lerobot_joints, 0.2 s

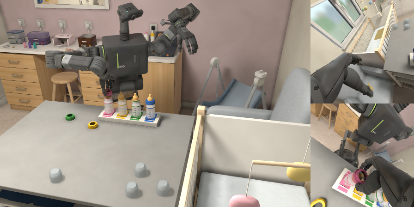R joints 117 44 -100 94 139 -99 -99, 412 -186 166, 0 0 -100, -87 49 0, 46, tips 14 17 124, 24 77 125, 6 78 125, -10 43 56, -22 42 51. L joints 20 129 27 126 103 -67 62, 401 288 346, 17 4 -98, -96 -20 -17, 96, tips 15 12 123, 21 -106 124, 4 -106 125, -13 -107 122, -28 -104 102. Torso joints 185. Base. Camera 1852 -320 848, -85 24 -47, 29 96 -2
{"right_j1.pos": 116.8, "right_j2.pos": 44.2, "right_j3.pos": -99.7, "right_j4.pos": 93.6, "right_j5.pos": 139.0, "right_j6.pos": -98.8, "right_j7.pos": -98.8, "right_grip.pos": 48, "right_thumb_x.pos": 14.4, "right_thumb_y.pos": 16.7, "right_thumb_z.pos": 124.0, "right_index_x.pos": 23.8, "right_index_y.pos": 77.4, "right_index_z.pos": 125.5, "right_middle_x.pos": 5.6, "right_middle_y.pos": 78.3, "right_middle_z.pos": 125.1, "right_ring_x.pos": -10.0, "right_ring_y.pos": 43.1, "right_ring_z.pos": 55.6, "right_little_x.pos": -22.1, "right_little_y.pos": 42.2, "right_little_z.pos": 50.7, "left_j1.pos": 19.6, "left_j2.pos": 129.2, "left_j3.pos": 26.8, "left_j4.pos": 125.5, "left_j5.pos": 102.6, "left_j6.pos": -67.3, "left_j7.pos": 62.5, "left_grip.pos": 100, "left_thumb_x.pos": 15.0, "left_thumb_y.pos": 12.0, "left_thumb_z.pos": 123.1, "left_index_x.pos": 21.1, "left_index_y.pos": -105.6, "left_index_z.pos": 124.2, "left_middle_x.pos": 4.0, "left_middle_y.pos": -106.2, "left_middle_z.pos": 125.3, "left_ring_x.pos": -12.6, "left_ring_y.pos": -106.9, "left_ring_z.pos": 121.5, "left_little_x.pos": -28.2, "left_little_y.pos": -104.4, "left_little_z.pos": 102.2, "t1.pos": 184.5, "forward.pos": 0.0, "left.pos": 0.0, "turn_left.pos": 0.0}

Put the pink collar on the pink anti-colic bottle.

{"right_j1.pos": 115.4, "right_j2.pos": 44.7, "right_j3.pos": -99.9, "right_j4.pos": 94.7, "right_j5.pos": 137.8, "right_j6.pos": -97.5, "right_j7.pos": -99.1, "right_grip.pos": 33, "right_thumb_x.pos": 16.5, "right_thumb_y.pos": 45.0, "right_thumb_z.pos": 117.5, "right_index_x.pos": 22.1, "right_index_y.pos": 62.8, "right_index_z.pos": 122.9, "right_middle_x.pos": 5.5, "right_middle_y.pos": 64.4, "right_middle_z.pos": 122.0, "right_ring_x.pos": -10.1, "right_ring_y.pos": 43.3, "right_ring_z.pos": 55.2, "right_little_x.pos": -21.8, "right_little_y.pos": 42.2, "right_little_z.pos": 50.8, "left_j1.pos": 19.6, "left_j2.pos": 129.2, "left_j3.pos": 26.8, "left_j4.pos": 125.5, "left_j5.pos": 102.6, "left_j6.pos": -67.3, "left_j7.pos": 62.5, "left_grip.pos": 100, "left_thumb_x.pos": 15.0, "left_thumb_y.pos": 12.0, "left_thumb_z.pos": 123.1, "left_index_x.pos": 21.1, "left_index_y.pos": -105.6, "left_index_z.pos": 124.2, "left_middle_x.pos": 4.0, "left_middle_y.pos": -106.2, "left_middle_z.pos": 125.3, "left_ring_x.pos": -12.6, "left_ring_y.pos": -106.9, "left_ring_z.pos": 121.5, "left_little_x.pos": -28.2, "left_little_y.pos": -104.4, "left_little_z.pos": 102.2, "t1.pos": 184.5, "forward.pos": 0.0, "left.pos": 0.0, "turn_left.pos": 0.0}
